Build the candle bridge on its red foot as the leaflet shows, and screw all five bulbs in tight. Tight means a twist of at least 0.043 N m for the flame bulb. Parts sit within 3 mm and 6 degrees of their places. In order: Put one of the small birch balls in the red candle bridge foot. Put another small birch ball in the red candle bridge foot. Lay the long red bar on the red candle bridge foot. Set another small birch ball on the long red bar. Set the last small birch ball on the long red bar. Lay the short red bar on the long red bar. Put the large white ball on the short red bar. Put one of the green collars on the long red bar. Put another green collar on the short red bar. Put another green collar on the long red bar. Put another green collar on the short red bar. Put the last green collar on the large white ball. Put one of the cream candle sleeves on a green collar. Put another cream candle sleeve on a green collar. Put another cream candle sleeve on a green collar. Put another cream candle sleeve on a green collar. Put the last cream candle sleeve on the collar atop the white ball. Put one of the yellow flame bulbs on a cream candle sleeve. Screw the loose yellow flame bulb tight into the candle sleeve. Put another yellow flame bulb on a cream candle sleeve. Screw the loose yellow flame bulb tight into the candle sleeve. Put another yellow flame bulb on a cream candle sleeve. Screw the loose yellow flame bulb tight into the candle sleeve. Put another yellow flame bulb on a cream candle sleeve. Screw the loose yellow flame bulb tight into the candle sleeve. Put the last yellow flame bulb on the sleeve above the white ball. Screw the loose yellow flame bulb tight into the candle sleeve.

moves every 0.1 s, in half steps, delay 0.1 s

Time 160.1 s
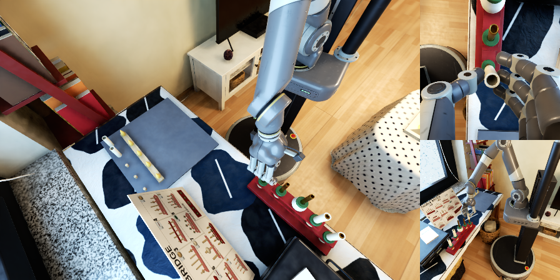C559 R548662313519595476429497429017t500480675i530518678m500521678r470517678e547518388

R500564500t500502500
R501542502t500501500m500499500
R501520502t500499500i500501500m500501500r500501500
Rt500498500i500503500m500502500r500503500
Rt500496500i500504500m500503500r500504500
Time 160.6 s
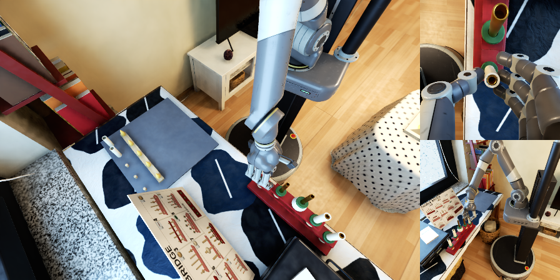C559 R548672313519595476429496429020t500479676i530519678m500522678r470518678e541523382

R499500498t500495500i500505500m500504500r500505500
Rt500493500i500507500m500505500r500508500
Rt500494500
hold
hold
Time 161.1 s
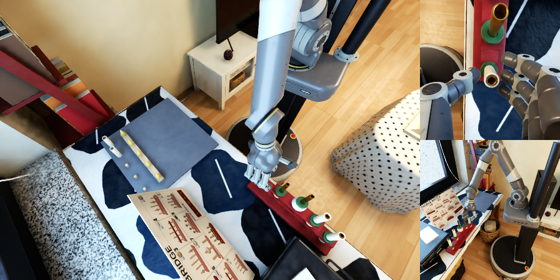C559 R548672313519595476429496429033t500471676i530527678m500527679r470527678e541523382

R492448503500514500500
R481396505500528500500
R461386515500532500500
R437406519502532499500
R407438519501532497500
